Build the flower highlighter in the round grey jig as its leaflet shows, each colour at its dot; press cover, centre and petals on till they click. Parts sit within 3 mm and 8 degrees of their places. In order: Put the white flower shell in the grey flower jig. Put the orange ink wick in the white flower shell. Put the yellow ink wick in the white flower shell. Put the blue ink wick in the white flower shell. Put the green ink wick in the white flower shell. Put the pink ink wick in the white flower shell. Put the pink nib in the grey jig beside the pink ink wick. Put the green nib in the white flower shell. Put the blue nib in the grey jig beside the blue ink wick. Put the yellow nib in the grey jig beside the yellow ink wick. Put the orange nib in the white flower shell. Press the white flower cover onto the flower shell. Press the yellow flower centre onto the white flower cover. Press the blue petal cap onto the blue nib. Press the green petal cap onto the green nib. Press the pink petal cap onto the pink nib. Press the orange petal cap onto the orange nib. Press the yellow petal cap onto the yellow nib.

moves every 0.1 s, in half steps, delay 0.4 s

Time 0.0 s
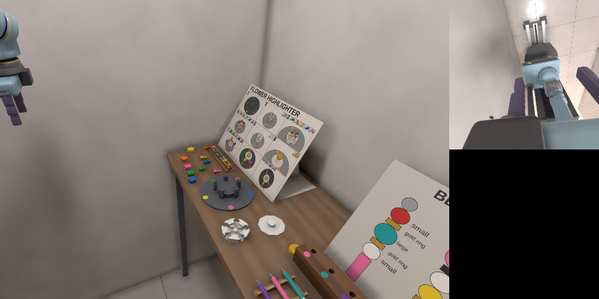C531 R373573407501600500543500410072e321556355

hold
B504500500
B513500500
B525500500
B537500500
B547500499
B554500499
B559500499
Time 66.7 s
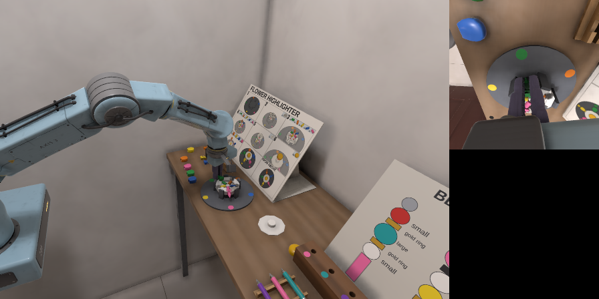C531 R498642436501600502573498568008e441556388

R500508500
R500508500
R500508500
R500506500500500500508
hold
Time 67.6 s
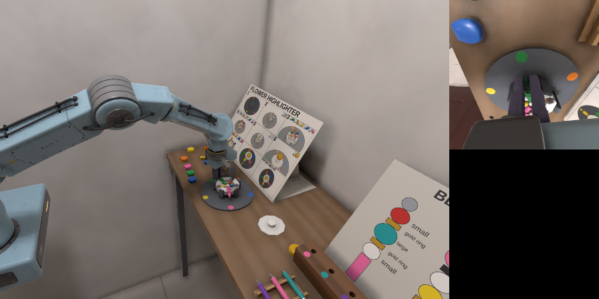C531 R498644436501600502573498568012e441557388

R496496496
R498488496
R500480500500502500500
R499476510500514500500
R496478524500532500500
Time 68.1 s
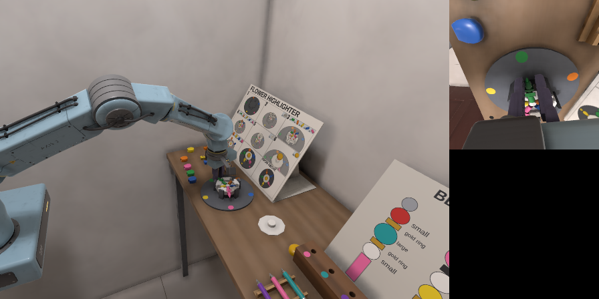C531 R498644435501600502573498568016e441557388

R493488543502558498500
R490496559502578498500
R489500567502590498500
R487502569504594498500e482512555
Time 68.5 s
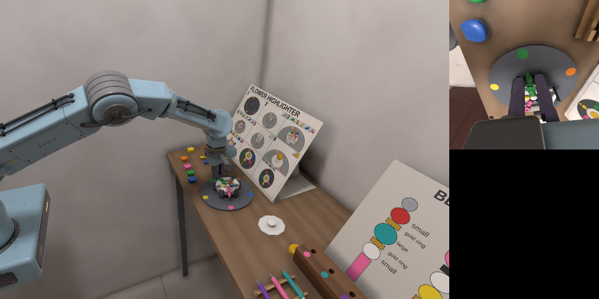C531 R497640436501600502576498565016e440555388

R487500569504598498500
R489502569504598500500
R487506571506596500500
R489512569506594498500
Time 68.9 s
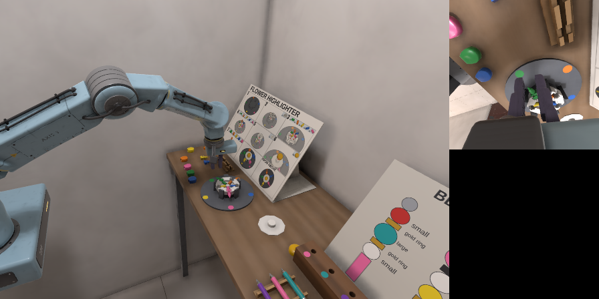C531 R495639448503600502599497515016e437555399

R490522559506582500500
R490528551506568500500
R494524530504546500500
R497512516502522500500
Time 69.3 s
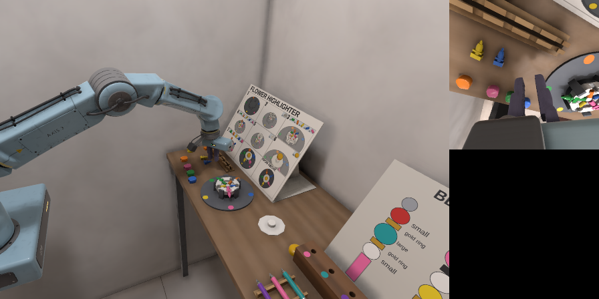C531 R492639463506600503583497444016e432559412

R500504504
hold
R500502500500500500500
R500500500
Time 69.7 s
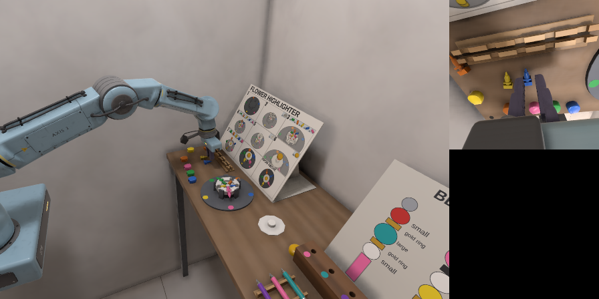C531 R490644474508600503545499411016e429567421

R500502500
R500506498500502500500
R500510498
R500514498
R500516500
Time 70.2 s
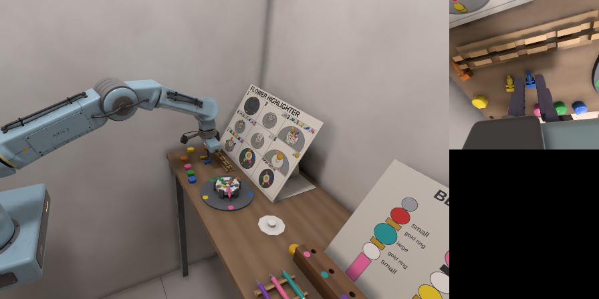C531 R490645474508600503542500409016e429568422

R502516500
R500512500
R500510498
R502506498
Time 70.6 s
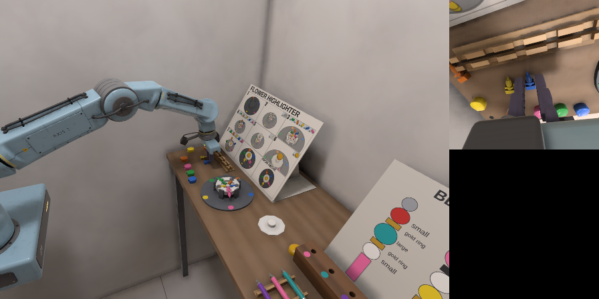C531 R490647474508600503541500409016e429569422

R502504498
hold
hold
R500498500500500500492
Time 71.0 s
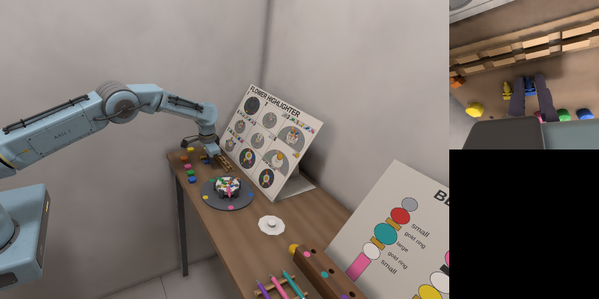C531 R490650474508600503541500409016e429570422

hold
R500500500
hold
R500500500
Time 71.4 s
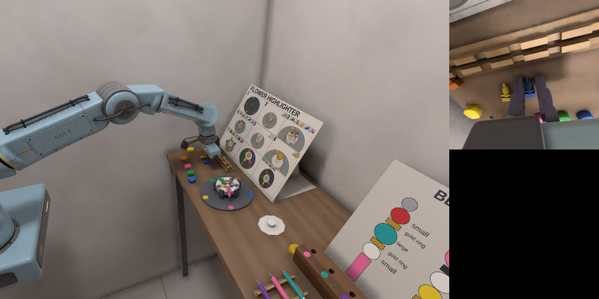C531 R491650474508600503541500409016e429570422

R500494500500500500497
R502484498
R507464489500504500500
R516450475500510500500
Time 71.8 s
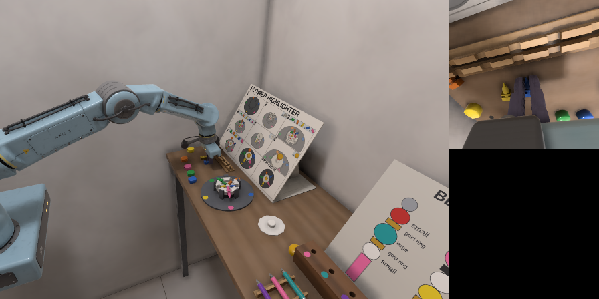C531 R491650474508600503541500409008e429570422

R530448450500518500500
R543456429500526500500
R550472416500530500500
R554488412500532500500
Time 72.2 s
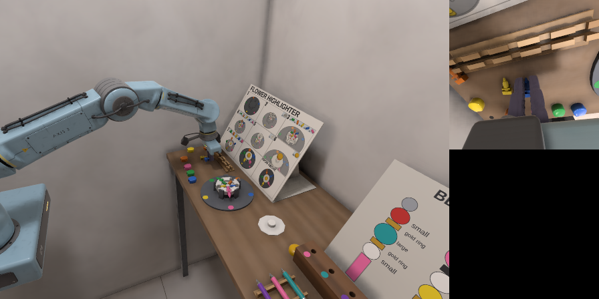C531 R492645472508600503539500408008e429568421

R554498412500532502500
R556498410500532500500
R554500412500532500500
R550502416500530500500
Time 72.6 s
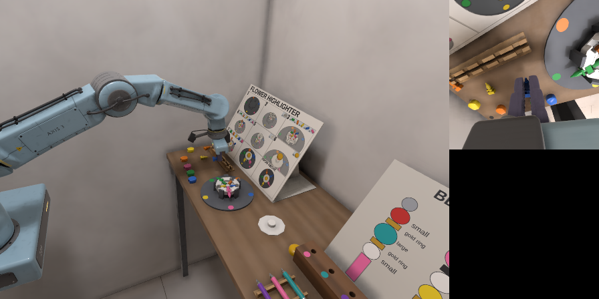C531 R503637454509600501517500401008e433561411

R545508423500526500500
R538514439500522498500
R523514464500514500500
R511510483500506500500
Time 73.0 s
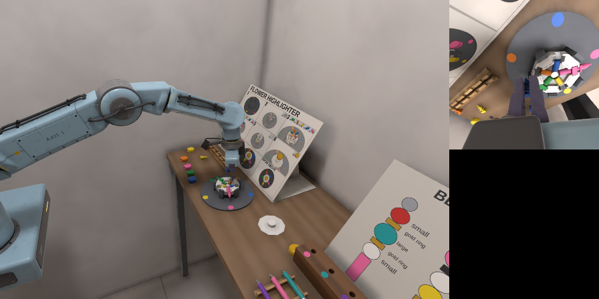C531 R515637434509600499492500400008e439564402

R504504494
hold
hold
R500504500498502502500
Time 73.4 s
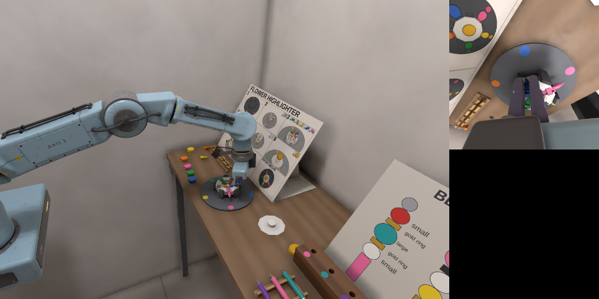C531 R521639425509600499481500402008e442568398

R500508498498504504500
R500510500
R500506500
R500508500
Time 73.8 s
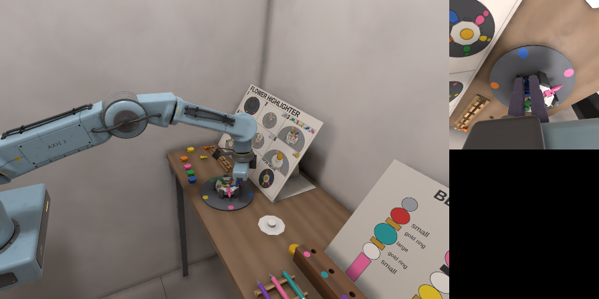C531 R521639425509600498481500402008e442568398

hold
R500502500
hold
hold
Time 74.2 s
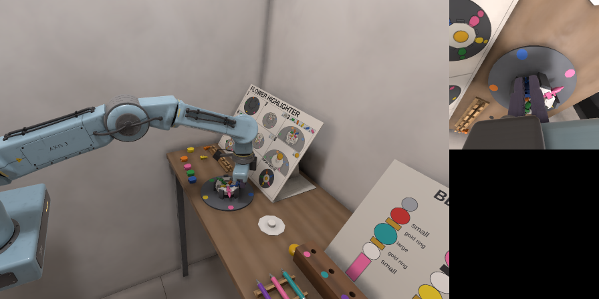C531 R521641425507600498479499402008e443571398

R500504500
R500508500
R500510500
R500508500
R500506500
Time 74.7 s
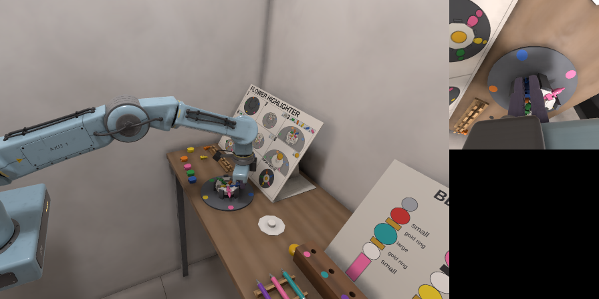C531 R521642425507600498479499402008e443571398

R500504500500500500505
hold
hold
hold
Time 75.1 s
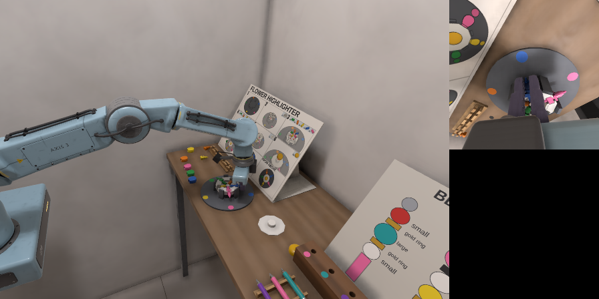C531 R521644425507600498479499402008e443572399

hold
R500498502
R500496502
R500488502
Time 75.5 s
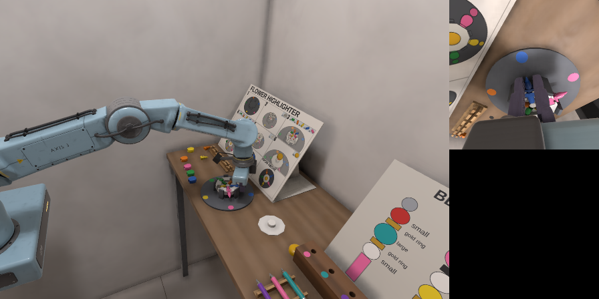C531 R521644425507600498479499402013e443572399

R498478504
R489462517500496500500
R480450533500490500504
R464454563500484500500
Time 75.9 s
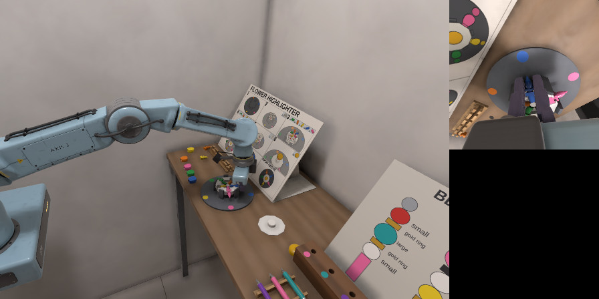C531 R521643425507600498479499402013e443572399

R450470586500478500500
R443486596500476500500
R443496596500476500500e471484540
R441504598500474500500
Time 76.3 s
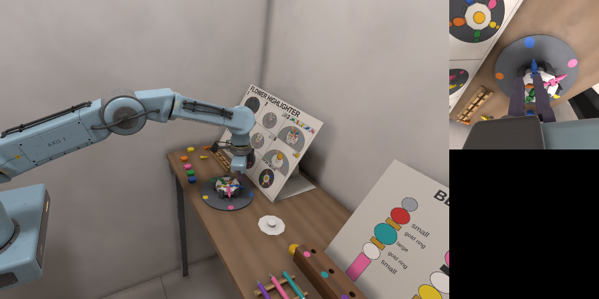C531 R518634430507600498484499401016e441567400

R441512598500474500500
R441530598500476500500
R443546596500476498500
R448552586500478498500
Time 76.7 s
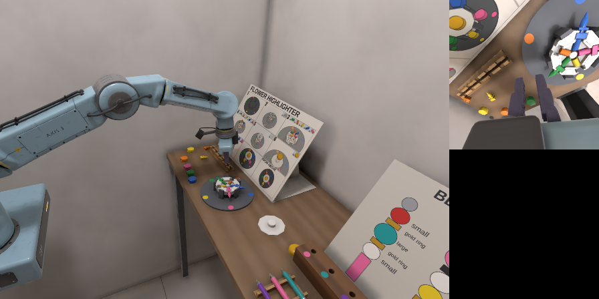C531 R505632452508600500503499400017e434561409

R457546571502482500500
R475530546502488500500
R486516523500494500500
R495504508
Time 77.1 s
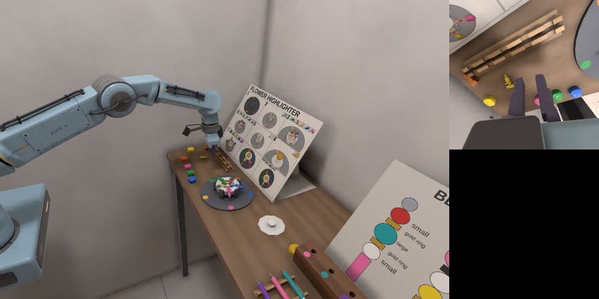C531 R490641475509600501524499403017e427567423

hold
hold
hold
hold
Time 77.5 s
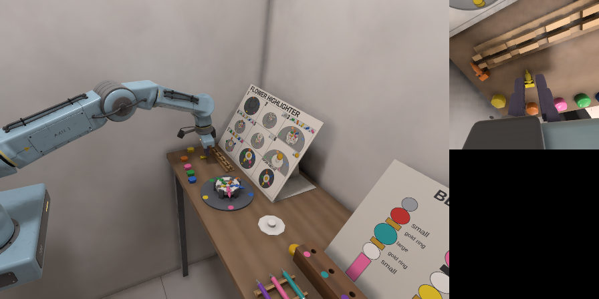C531 R487645482508600502529499404017e426571427

R500506500500502500500
R502512500500504500500
R502516500
R500514498
R500514498
R500514500
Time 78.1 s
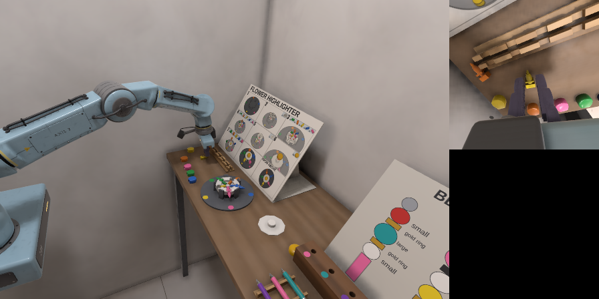C531 R487646482508600502528499404017e426571427

R500510500
R500506498500500500491
hold
hold
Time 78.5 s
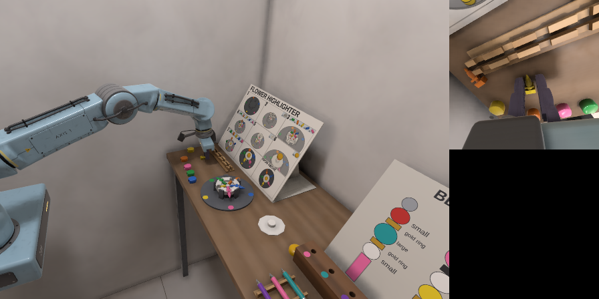C531 R487650482508600502527499404017e426574428

hold
hold
R500492500500500500497
R500482498500502500500
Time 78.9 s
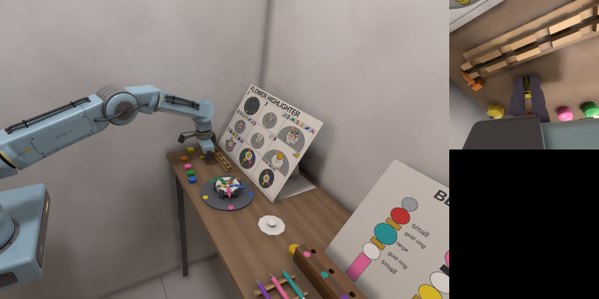C531 R487650481508600502527499404008e426574428

R501462490502514500500
R504446478502532502500
R507446459502556504500
R508458443504578506500
R509476435504590506500
